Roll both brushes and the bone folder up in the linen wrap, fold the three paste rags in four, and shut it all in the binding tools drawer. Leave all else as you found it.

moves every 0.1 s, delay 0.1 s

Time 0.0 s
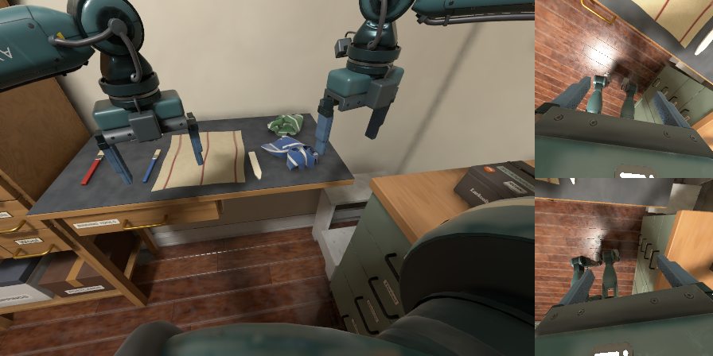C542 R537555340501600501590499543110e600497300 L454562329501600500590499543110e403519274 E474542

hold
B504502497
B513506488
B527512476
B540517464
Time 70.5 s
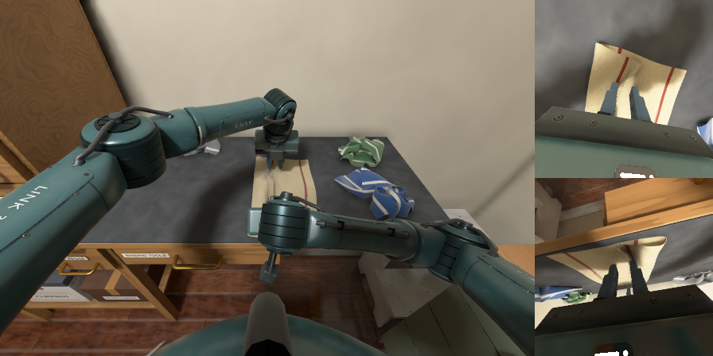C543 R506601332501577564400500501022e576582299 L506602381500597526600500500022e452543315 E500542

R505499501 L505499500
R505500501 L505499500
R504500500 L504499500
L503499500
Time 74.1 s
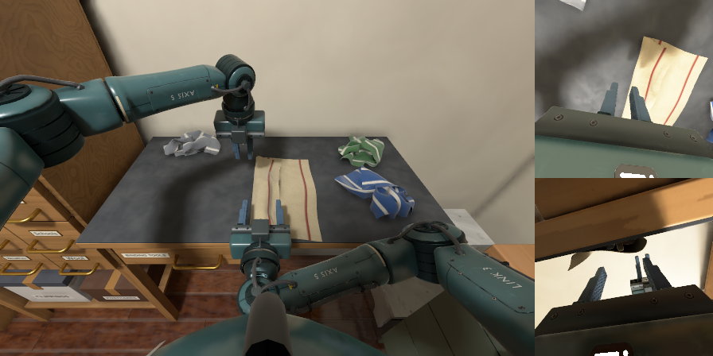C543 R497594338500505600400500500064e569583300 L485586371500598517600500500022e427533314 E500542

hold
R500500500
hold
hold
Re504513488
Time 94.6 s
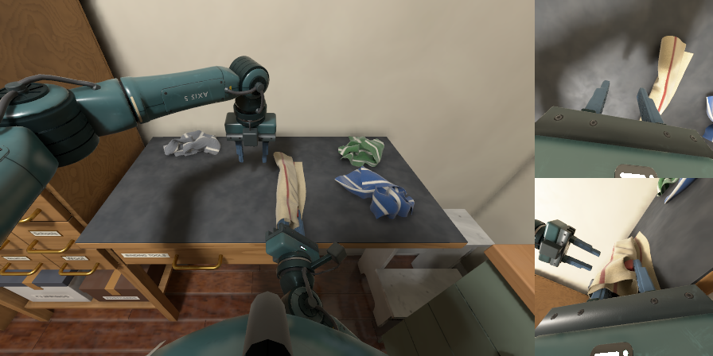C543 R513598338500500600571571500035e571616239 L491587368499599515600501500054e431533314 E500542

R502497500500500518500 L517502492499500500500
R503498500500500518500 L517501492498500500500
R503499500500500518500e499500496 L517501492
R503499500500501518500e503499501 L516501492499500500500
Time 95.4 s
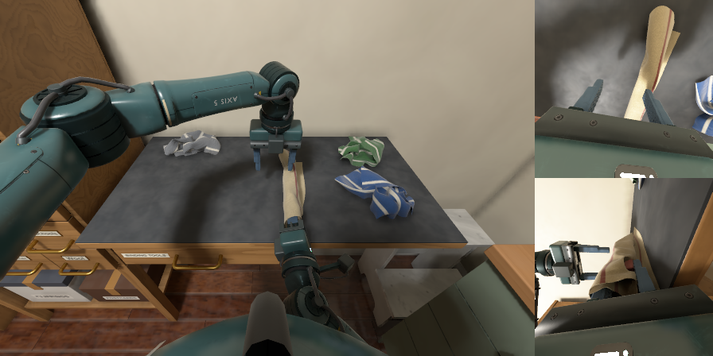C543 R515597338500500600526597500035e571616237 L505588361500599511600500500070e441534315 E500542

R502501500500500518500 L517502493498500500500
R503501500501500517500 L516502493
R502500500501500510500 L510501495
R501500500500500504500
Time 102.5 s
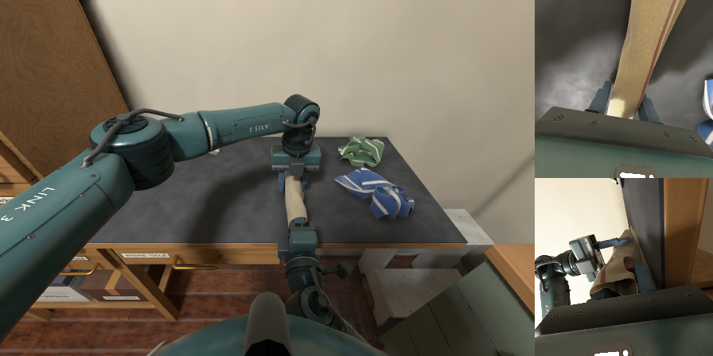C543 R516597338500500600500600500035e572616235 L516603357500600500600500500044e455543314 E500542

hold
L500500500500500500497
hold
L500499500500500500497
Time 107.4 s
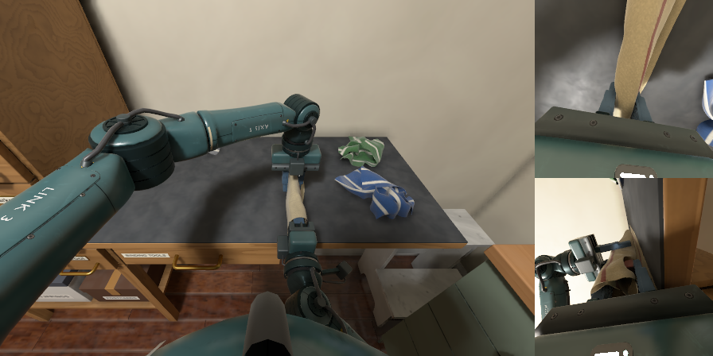C543 R516597338500500600500600500035e571616235 L516603357500600500600500500025e455543314 E500542

hold
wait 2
R500500500500500500510
R500500500500500500506
hold
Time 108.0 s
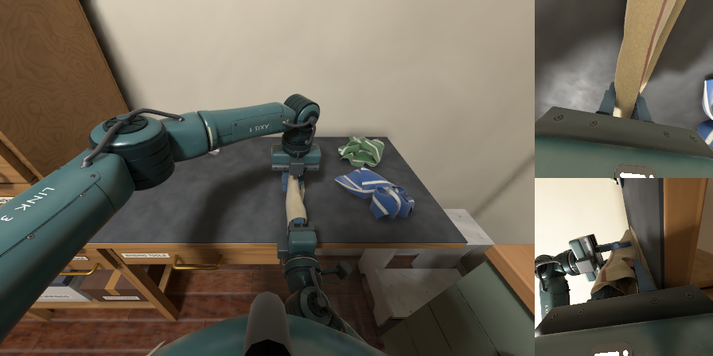C543 R516597338500500600500600500037e571616235 L516603357500600500600500500024e455543314 E500542

hold
R500500500
hold
hold
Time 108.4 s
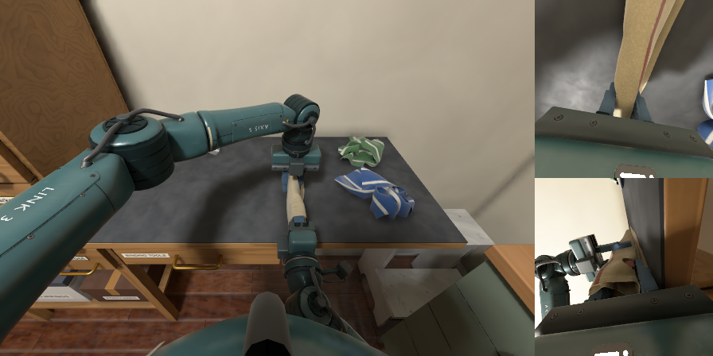C543 R516597338500500600500600500041e571616235 L516603357500600500600500500024e455543314 E500542

hold
hold
hold
R500500497e506499504
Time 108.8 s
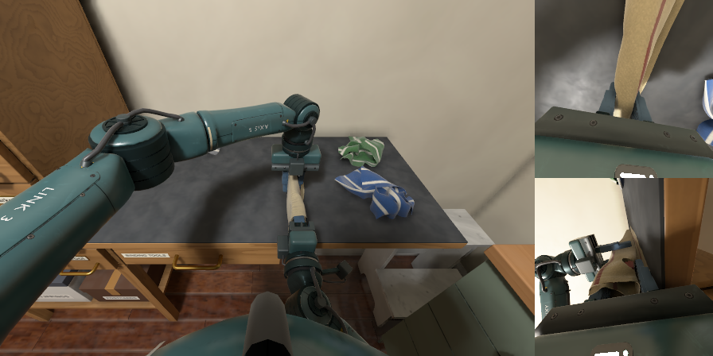C543 R516597338500500600500600500041e571616235 L516603357500600500600500500024e455543314 E500542

R500499494e509499505
R500499492e509498503
R500500492e508498502
R500500492e508498503
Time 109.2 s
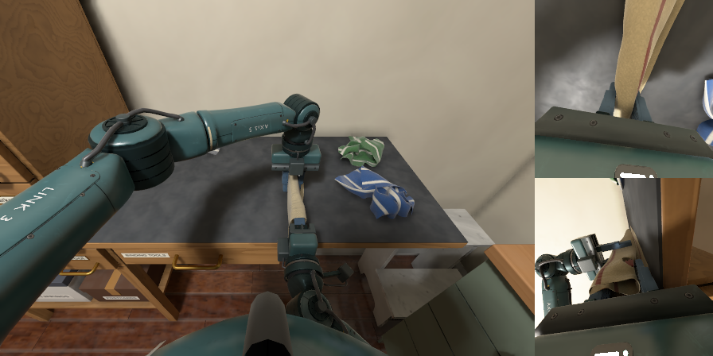C543 R516597336500500600500600500041e574615237 L516603357500600500600500500024e455543314 E500542

R500499492e508498503
R500499492e507498503
R500499493e506498503
R500500496e504499502
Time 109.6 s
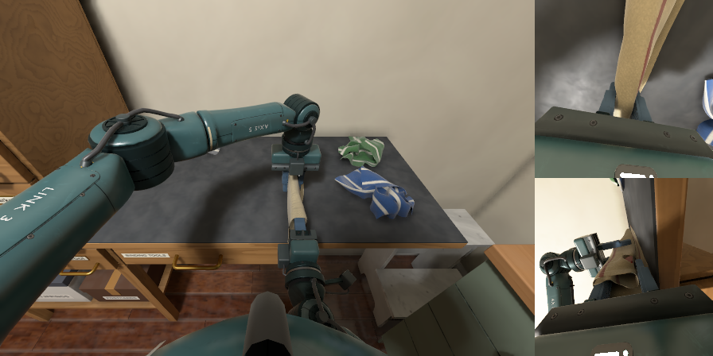C543 R516597332500500600500600500041e577614238 L516603357500600500600500500024e455543314 E500542

hold
hold
hold
hold
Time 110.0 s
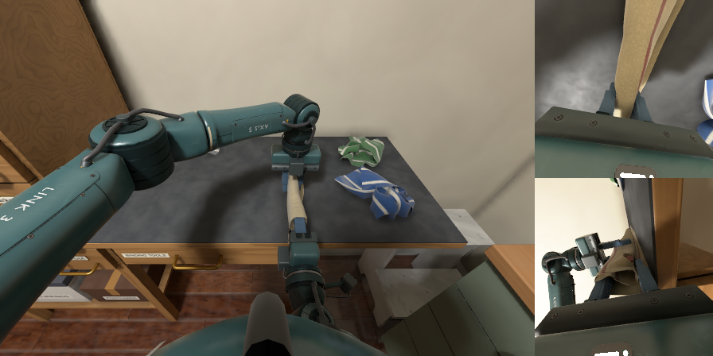C543 R516597331500500600500600500041e578614238 L516603357500600500600500500024e455543314 E500542

Re505498507
Re510496515
R500500499e511495519
R500500497e508497511 L500500503
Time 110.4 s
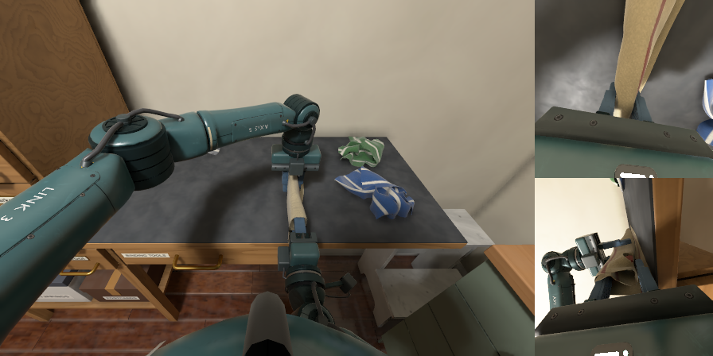C543 R516597331500500600500600500041e580613241 L516603357500600500600500500024e455543314 E500542

R500500493e504499501 L499500505
R500500491 L498499507
R500500491 L498499508
R500499491e503499498 L499499508
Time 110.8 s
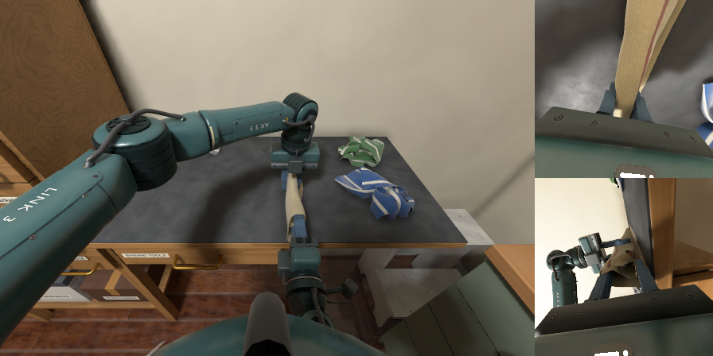C543 R516597329500500600500600500041e582613243 L516603360500600500600500500024e456543314 E500542

R500500491e505498501 L499500507
R500500491e505498503 L499500507
R500500492e505498503 L498500507
R500499494e504499503 L498499505
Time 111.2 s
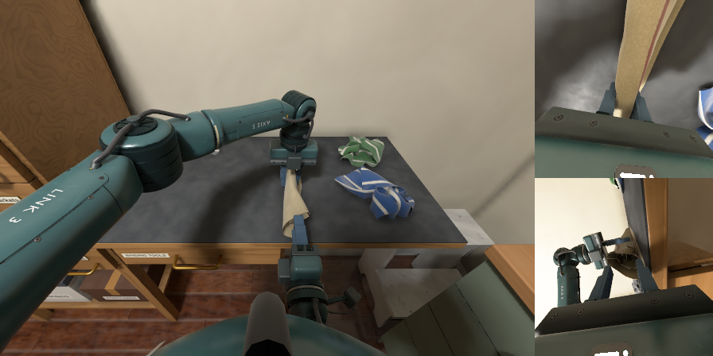C543 R516597325500500600500600500041e584612243 L515603363500600500600500500024e458543314 E500542

Re502499501
hold
hold
L495500500
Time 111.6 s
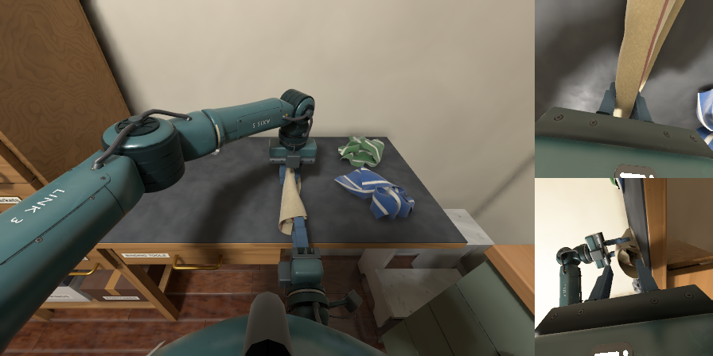C543 R516597324500500600500600500041e585612244 L515603364500600500600500500024e459543314 E500542

L490500500
L487499500
L487499499
L487499499
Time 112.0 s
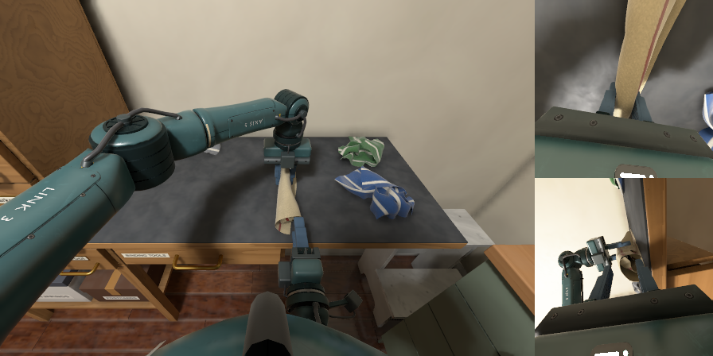C543 R516597324500500600500600500041e585612243 L511603363500600500600500500024e455543314 E500542

L486500500
L479500500
L471500499500500501500
L467499498500500502500
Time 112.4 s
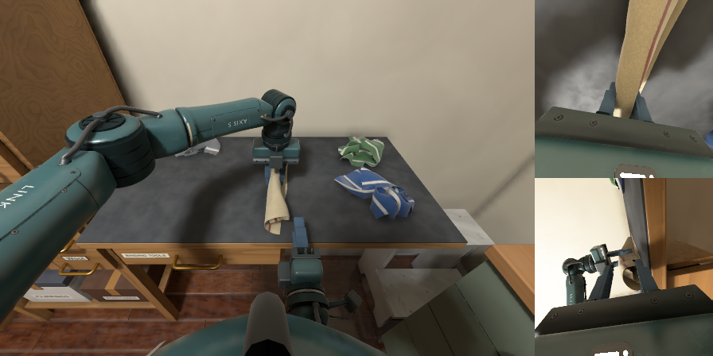C543 R516597324500500600500600500041e585612243 L503603363500600500600500500024e447543315 E500542

L466499498499500502500
L467500498
L466500498499500501500
L466500498500500502500
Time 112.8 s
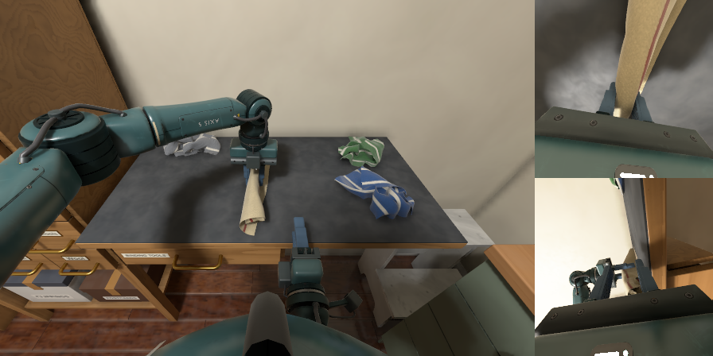C543 R516597324500500600500600500041e585612243 L489603363498600500600502500024e435542315 E500542

L466500498500500502500
L467500498500500502500
L467499499
L467499499499500502500
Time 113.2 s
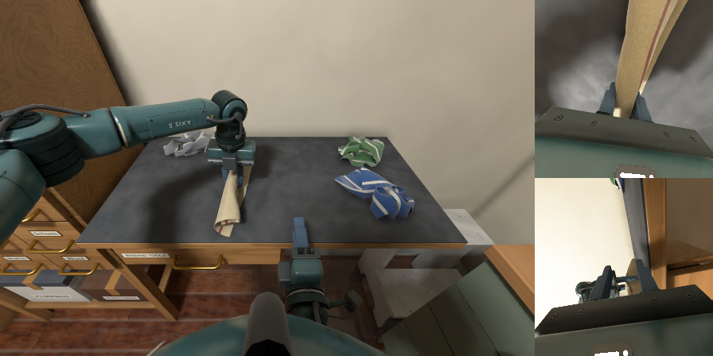C543 R516597324500500600500600500041e585612243 L475603362495600500600505500024e423541313 E500542

L466500498
L467500498500500502500e476496491
L467499499e479494491
L467499499500500502500
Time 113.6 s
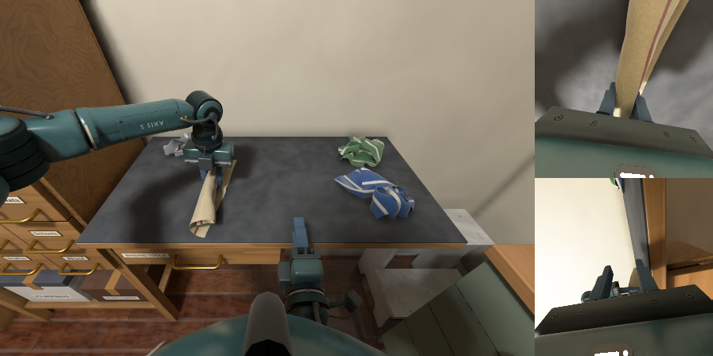C543 R516597324500500600500600500041e585612243 L461603361493600500600507500024e413540310 E500542

L467500498
L467500498499500502500
L466500498
L467500498500500502500
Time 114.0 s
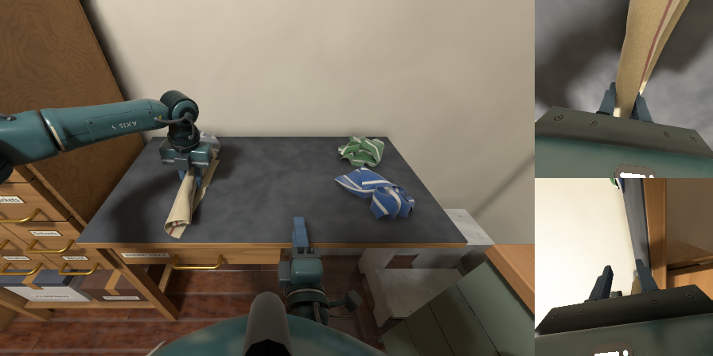C543 R516597324500500600500600500041e585612244 L447602361491600500600509500024e404539306 E500542

L467499498
L467499499500500502500
L467500499
L467500499500500502500
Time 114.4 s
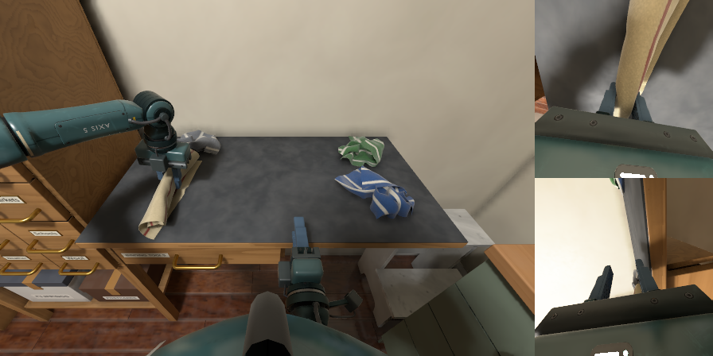C543 R516597324500500600500600500041e585612244 L433602360488599500599512500024e396538301 E500542

L466500498
L466499498500500502500
L468500498500500502500
L475500499500500506500
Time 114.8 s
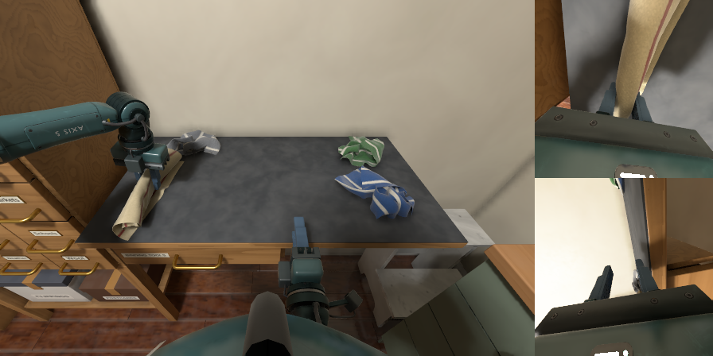C543 R516597324500500600500600500041e585612244 L419602360486599500599514500024e390538296 E500542

L482500500500500510500
L487499501500500512500
L488500500500500512500
L487500500500500512500
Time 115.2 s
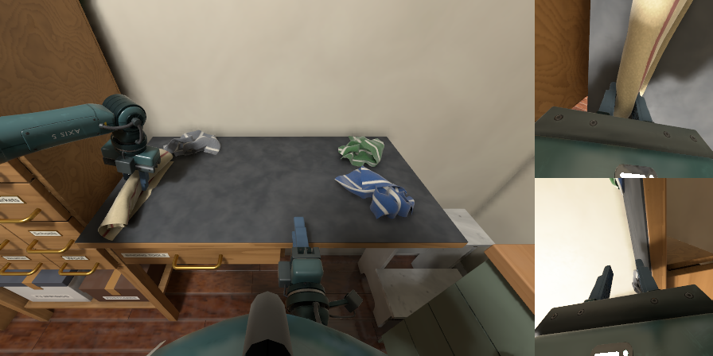C543 R516597324500500600500600500041e585612244 L411602360473596500596527500024e389538295 E500542

L487500500500500512500
L487499501500500512500
L488499500500500512500
L492499500
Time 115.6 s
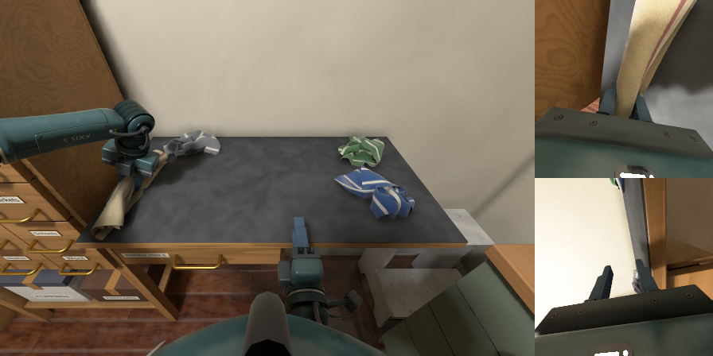C543 R516597324500500600500600500041e585612244 L406602360457590500590543500024e391537297 E500542

hold
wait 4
L500500499
hold
hold
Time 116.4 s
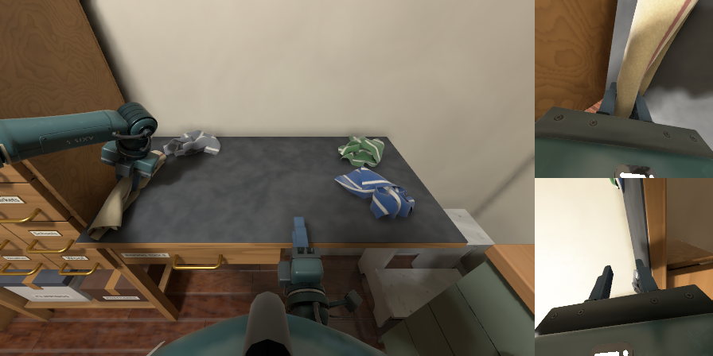C543 R516597324500500600500600500041e585612244 L405602360453588500588547500024e392537297 E500542

L500500500
hold
L501500500500500500511
L503500500500500497500
L504499500500500493500
L503499500
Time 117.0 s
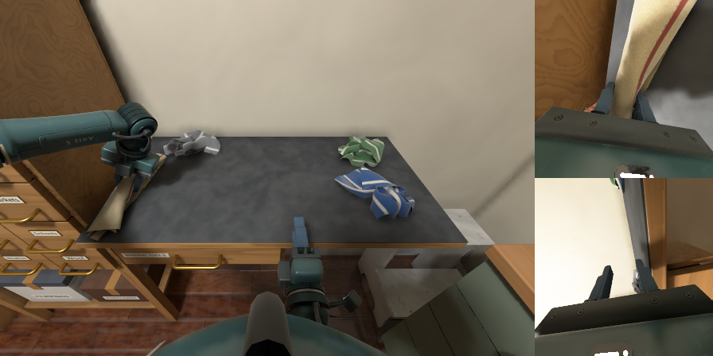C543 R516597324500500600500600500041e585612244 L405602360455589500589545500035e392537297 E500542

hold
hold
hold
hold
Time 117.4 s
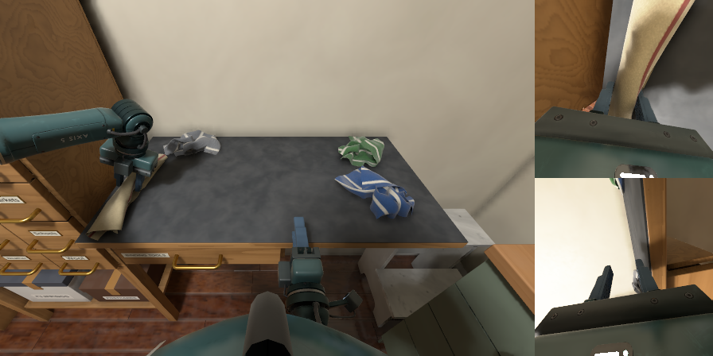C543 R516597324500500600500600500041e585612244 L406602360459591500591541500035e391537296 E500542

hold
L502500500500500495525
L505500500500500490500
L506500499500500488500
L506501500500500488500
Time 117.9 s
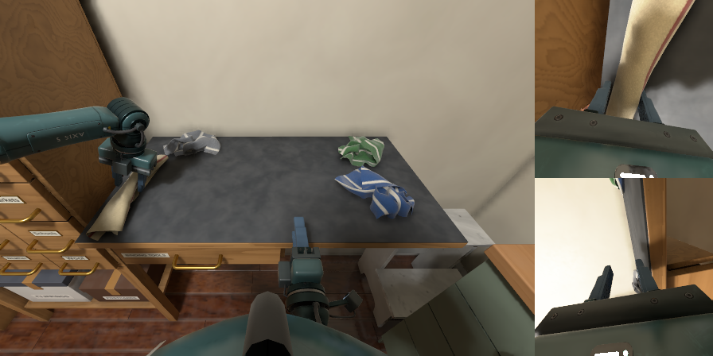C543 R516597324500500600500600500041e585612244 L407602360465594500594535500049e390537295 E500542

L504500500
L501500500500500497500
hold
hold
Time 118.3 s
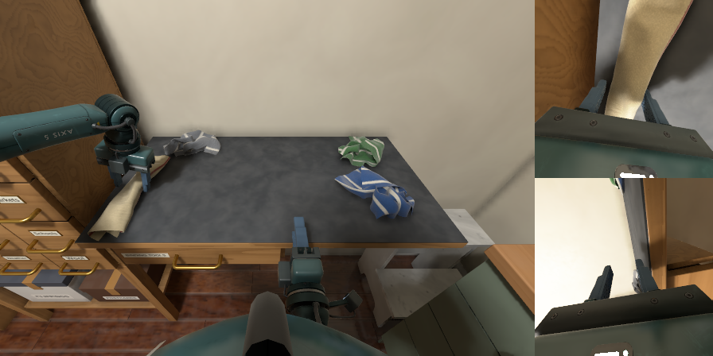C543 R516597324500500600500600500041e585612244 L409602359476597500597524500060e388538293 E500542

hold
hold
L502494500500500499500
L504489500500500498500
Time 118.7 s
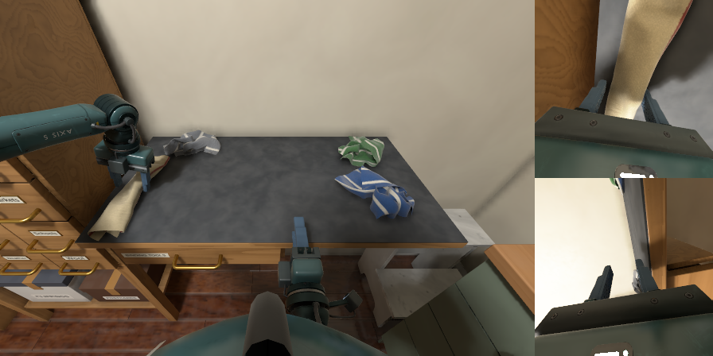C543 R516597324500500600500600500041e585612244 L409602359476597500597524500060e388538293 E500542

L504485500500500497500
L504486500500500497500
L504486500500500497500e500492500
L505485501500500496500
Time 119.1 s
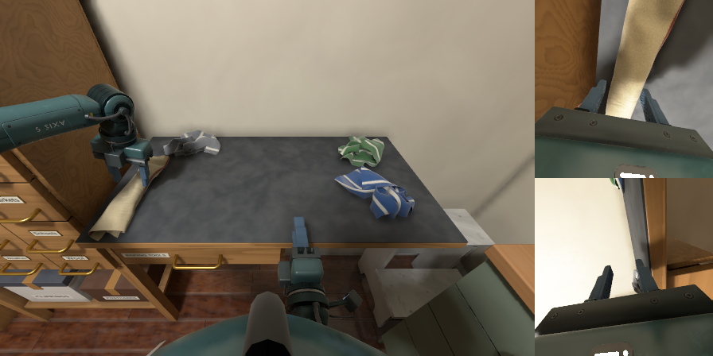C543 R516597324500500600500600500041e585612244 L410597359480598500598520500060e387536293 E500542

L509481503503500494500
L514478504506500493500
L517475505508500492500
L517474505508501492500
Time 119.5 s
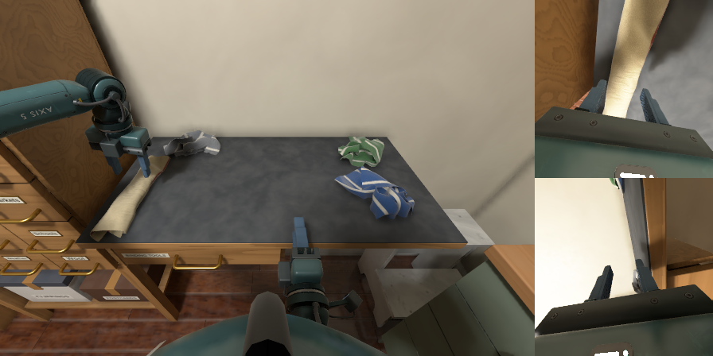C543 R516597324500500600500600500041e585612243 L414590360487599505599513500060e386533291 E500542

L517474505508501492500
L516476504507501493500
L510485502504500495500
L504494502502500498500
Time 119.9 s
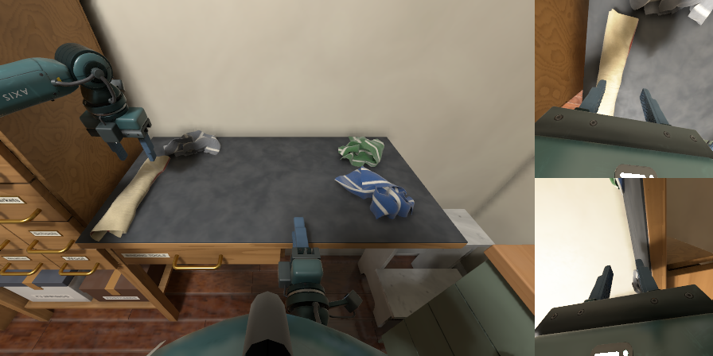C543 R516597324500500600500600500041e585612244 L421579362498599516600502500060e384531289 E500542

hold
hold
R502489503500500493500
R504477505500500486500
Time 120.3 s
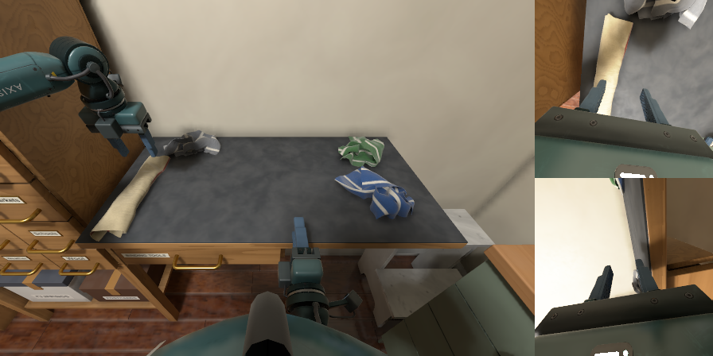C543 R516597324500500600500600500041e585612244 L422577363500598517600500500060e384531289 E500542

R505471507500500482500
R506472507500500482500e501497518
R509472506500499482500
R514473506500499482500
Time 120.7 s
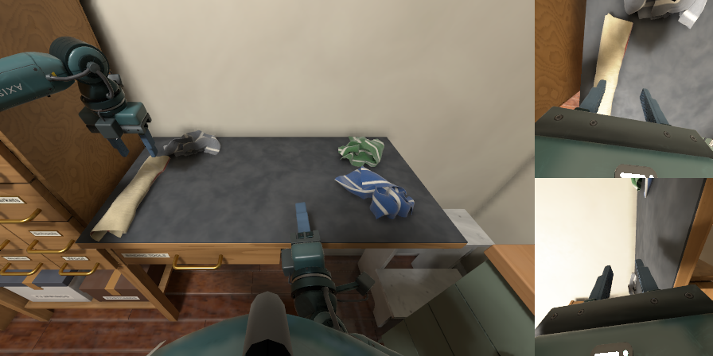C543 R518586326501500600523597500041e585611249 L422577363500598517600500500060e384531289 E500542

R516473506500500482500
R517473507500500482500e511490519
R516474507500500482500e512489521
R512482506500500487500e509491515
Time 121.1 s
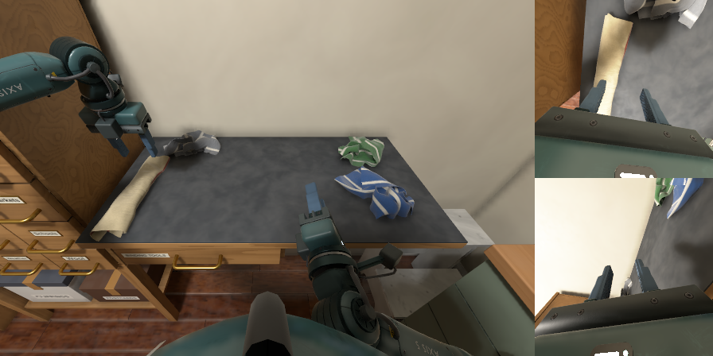C543 R524575328500500600547588500041e589607256 L422577363500598517600500500060e384531289 E500542

Re503496507
hold
hold
hold
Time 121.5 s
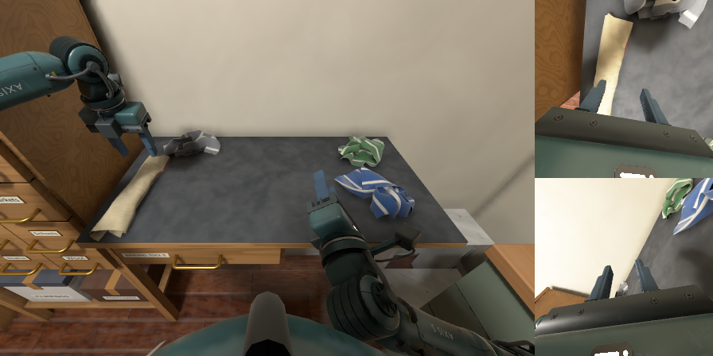C543 R527570330500500600557582500041e592605260 L422577363500598517600500500060e384531289 E500542

hold
R499501502500500499500
R499503505499500498500e503496505
R499505508498499497500e506492510
R499508511497498495500e509490513
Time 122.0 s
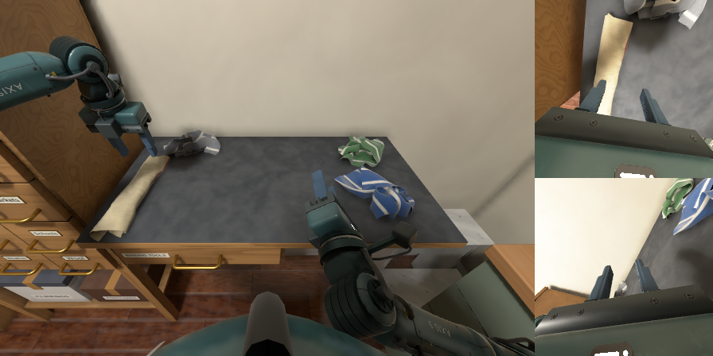C543 R527571331500501600559581499041e592605261 L422577363500598517600500500060e384531289 E500542

R500511514495498494500e510488516
R502512517494498493500e512484519
R505513521493499492500e514479521
R510514524492500491500e516475523
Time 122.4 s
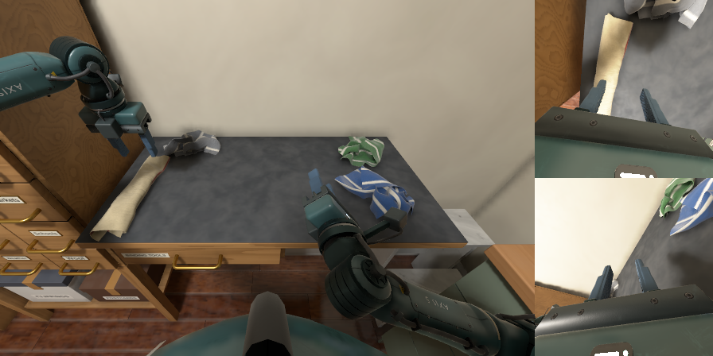C543 R527575338498508600566575495041e596599267 L422577363500598517600500500060e384531289 E500542

R516514526491501491500e517471523
R522513528489503490500e518468522
R528511530488505489500e517465521
R532509528486505489500e517463519
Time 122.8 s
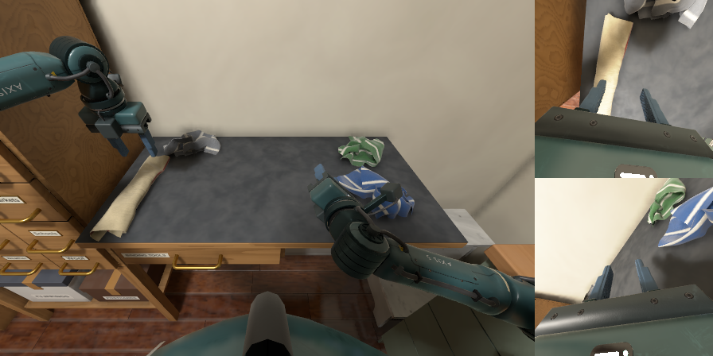C543 R535581349503522597575564483041e603588276 L422577363500598517600500500060e384531289 E500542

R535508525484505488500e516462517
R533506519482504488500e514462514
R529505513480502488500e511464512
R523505506478500489500e508467510
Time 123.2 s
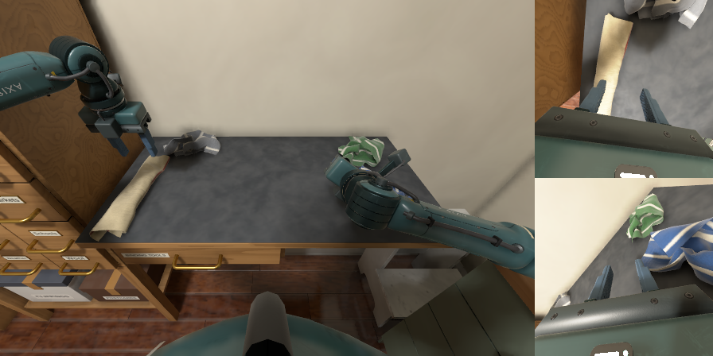C543 R549584358515542589583544465041e610572284 L422577363500598517600500500060e384531289 E500542

R518504500477497490500e505469509
R513502495477495490500e506471507
R509501490476492491500e505471506
R506499487476491493500e503474505
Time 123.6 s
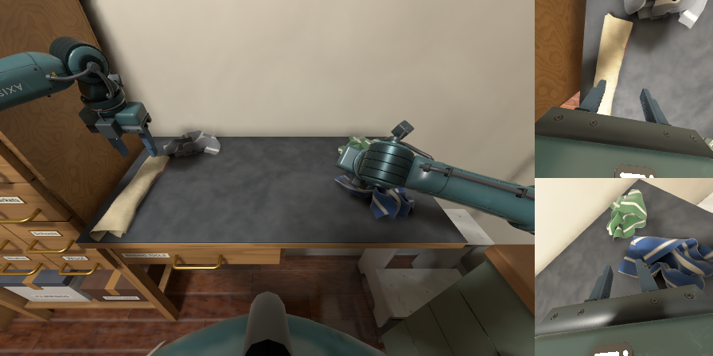C543 R556585358520566572589518459041e613559287 L422577363500598517600500500060e384531289 E500542

R504497484477490495500e503475503
R501494482478489497500e503476502
R500491481480489498500e503476501
R498489480481489499500e503480500
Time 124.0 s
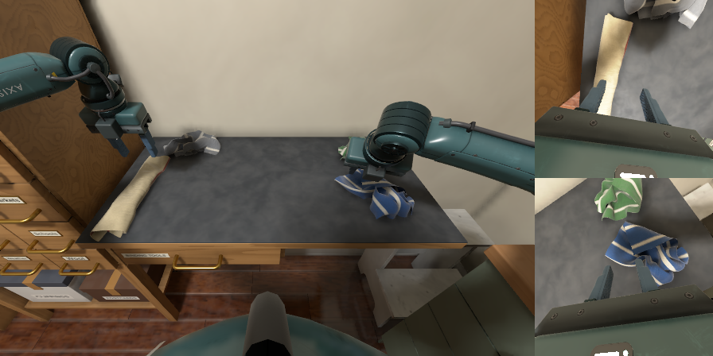C543 R558583351515585551595501470041e614548289 L422577363500598517600500500060e384531289 E500542

R497488480483489500500e502480499 Le500500500
R496487481485489502500e503482499
R497488482487490502500e502484498 Le500501500
R496488484488491503500e501485498
